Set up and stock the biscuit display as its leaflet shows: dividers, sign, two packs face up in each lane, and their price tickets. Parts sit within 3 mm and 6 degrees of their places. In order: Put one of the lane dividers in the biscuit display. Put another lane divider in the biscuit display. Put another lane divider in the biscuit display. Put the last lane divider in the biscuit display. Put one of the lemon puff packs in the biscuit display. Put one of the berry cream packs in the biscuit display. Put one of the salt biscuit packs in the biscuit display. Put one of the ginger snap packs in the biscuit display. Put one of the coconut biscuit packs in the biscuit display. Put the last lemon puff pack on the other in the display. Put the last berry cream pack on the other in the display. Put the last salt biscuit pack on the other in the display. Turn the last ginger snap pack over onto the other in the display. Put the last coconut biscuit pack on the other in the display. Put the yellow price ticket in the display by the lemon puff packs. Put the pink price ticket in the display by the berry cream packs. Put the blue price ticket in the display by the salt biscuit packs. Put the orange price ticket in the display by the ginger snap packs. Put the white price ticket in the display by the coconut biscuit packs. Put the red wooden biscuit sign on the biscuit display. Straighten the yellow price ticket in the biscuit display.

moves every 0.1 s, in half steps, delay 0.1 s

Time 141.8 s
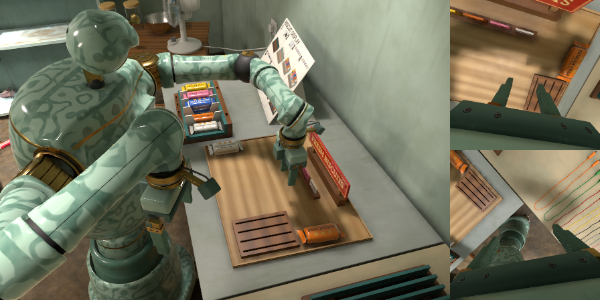C541 R475634351499600501473500404110e425596301 L543679423500600500520500402049e517627491

B520510488
B518509490
B515508492
L497498500 B512507493
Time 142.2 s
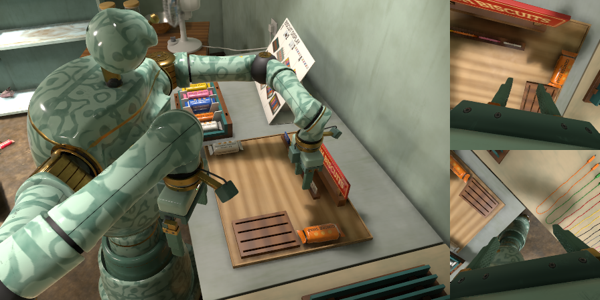C541 R482634350499600501469500405110e430596302 L552679420500600500517500401049e529627488

B509505494
B506502497
hold
hold
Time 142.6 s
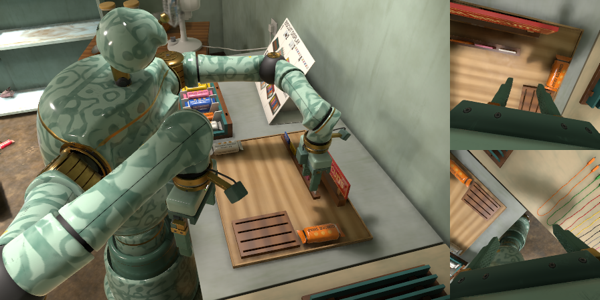C541 R485634349499600501468500405110e432596302 L556679418500600500515500401049e534627487

hold
hold
hold
hold
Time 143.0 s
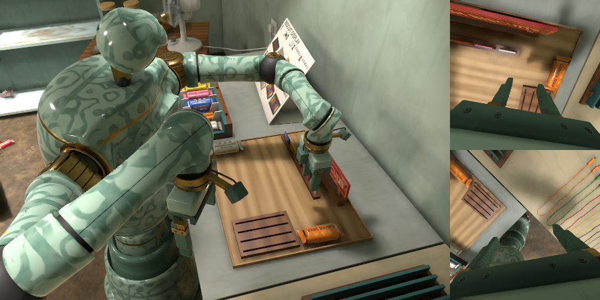C541 R485634349499600501468500405110e432596302 L556679418500600500515500401049e534627487

hold
L504508478
L512518454
L517526430500498500500
L519532417
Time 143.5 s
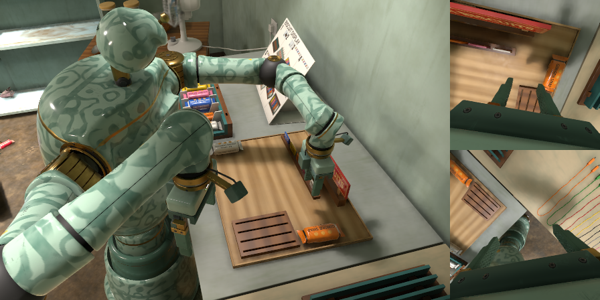C541 R485634349499600501468500405110e432596302 L557681414500600500515500401049e534628482

L519538417
L518540429
L514538448
L507534468
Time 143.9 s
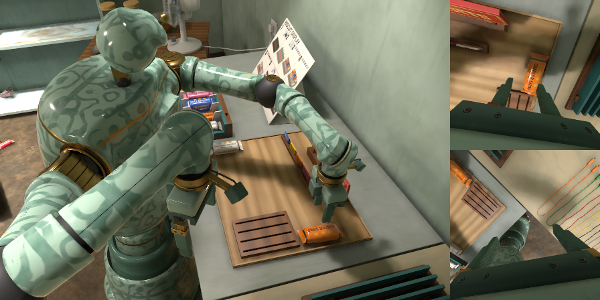C541 R485634349499600501468500405110e432596302 L562689397499600501516501401049e530633461

L504518485
L501506496
L500498500500498497500
hold
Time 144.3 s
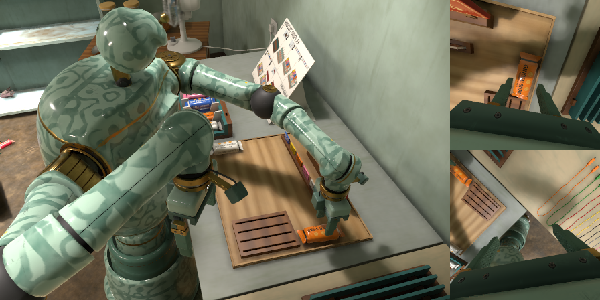C541 R485634349499600501468500405110e432596302 L563694392500600500516500401049e527635455

L500498500
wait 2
L498500499
hold
L498498499
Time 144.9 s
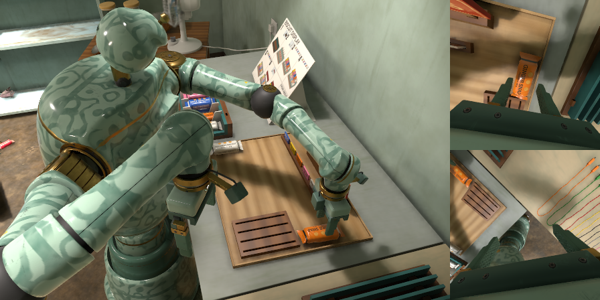C541 R485634349499600501468500405110e432596302 L563694392501600501517500401049e527635455

hold
hold
hold
L497516500500502500507
L494530501
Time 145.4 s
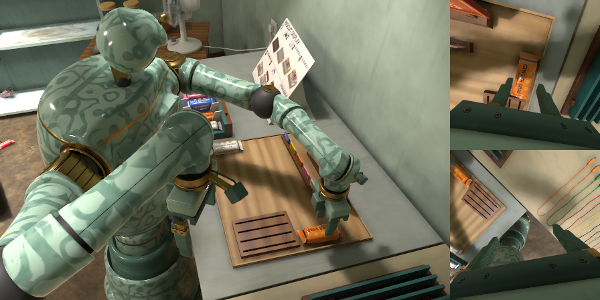C541 R485634349499600501468500405110e432596302 L563694392501600500517500401049e527635455

L496536502500502500500
L499534502
L500526500
L500518500
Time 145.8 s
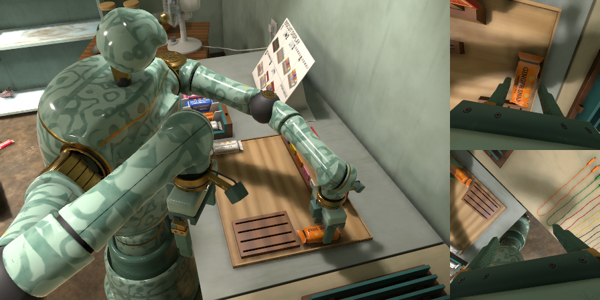C541 R485634349499600501468500405110e432596302 L562701392501600501516501401056e526639454

hold
L499502502
hold
hold
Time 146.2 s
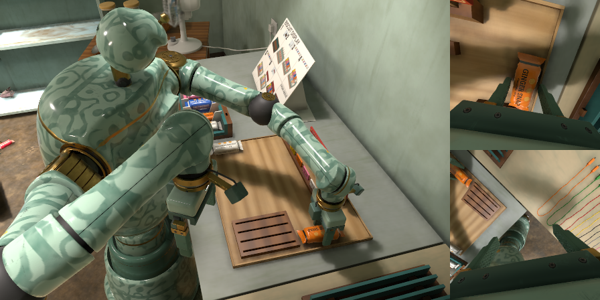C541 R485634349499600501468500405110e432596302 L562703392501600501516500401056e525640454

L498498499500500500483
hold
hold
hold
hold
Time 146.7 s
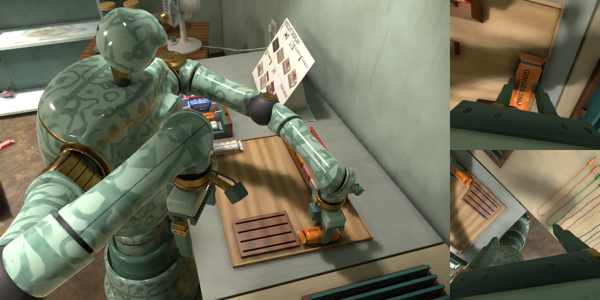C541 R485634349499600501468500405110e432596302 L562703392501600501516500401041e525640454

hold
L499470502
L499442502500502500500
L499428504500508500500
L498428506500518500500
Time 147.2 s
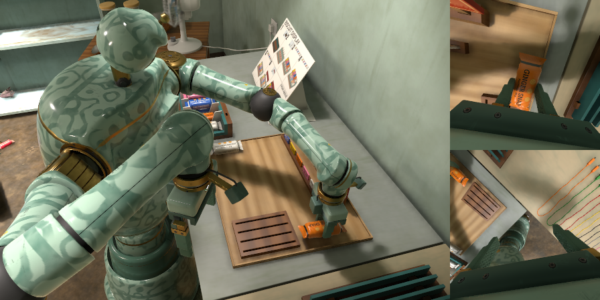C541 R485634349499600501468500405110e432596302 L562695392501600500514500401041e526637455

L494440511500528500500
L494454518500534500500
L492462524500536500500
L490466530502536501500
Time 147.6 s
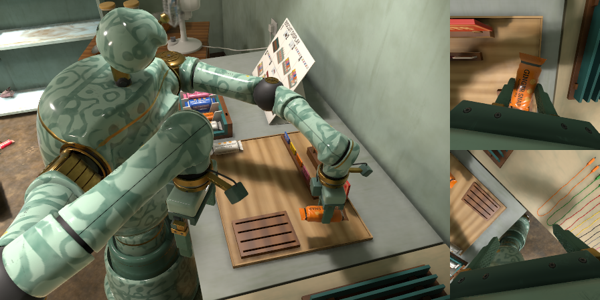C541 R485634349499600501468500405110e432596302 L561683395501600500493500400041e529632459

L488474536502536501500
L487480540500536500500
L486486545500538500500
L486492545502538501500
